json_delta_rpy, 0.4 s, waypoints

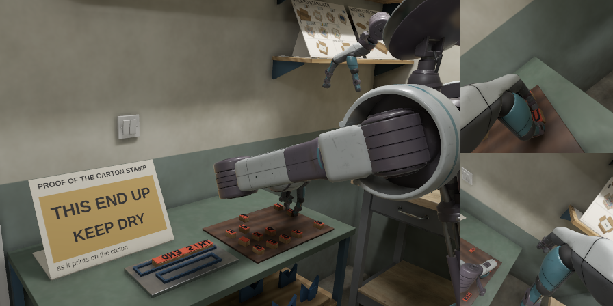R 561 -387 1368, 0 0 -100, 100 0 0, 119, tips 21 -14 152, 30 130 154, 6 130 155. L 643 -244 855, 0 0 -100, -99 14 0, 17, tips 21 -30 153, 23 -81 155, 9 -54 91. Base. Camera -314 978 1500, 72 -65 -26, -66 -75 4

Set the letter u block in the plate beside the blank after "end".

{"right": {"rotation": {"roll": -0.1, "pitch": 0.1, "yaw": -0.1}}, "left": {"position": {"x": -0.4, "y": 34.3, "z": 35.8}, "rotation": {"roll": -0.2, "pitch": -0.1, "yaw": 0.0}, "grip": 0.01, "thumb": {"thumb_x": 1.0, "thumb_y": -11.6, "thumb_z": -2.0}, "index": {"index_x": 2.0, "index_y": 10.4, "index_z": -2.5}, "middle": {"middle_x": 0.0, "middle_y": 0.7, "middle_z": -6.8}}, "base": {"forward": -0.4, "left": -0.5, "turn_left": 0.0}}
